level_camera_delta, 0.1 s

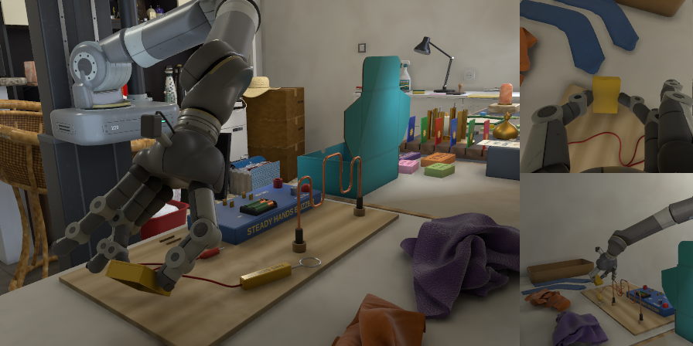R -141 227 473, -29 74 -60, -91 -2 41, 39, tips 0 -33 175, 30 104 173, 0 29 177, -30 98 176. Base. Camera 1098, -1 25 97, 100 3 0

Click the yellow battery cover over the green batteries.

R504498509504502498485t500528490i500505497m500459482r500501500 B500500500
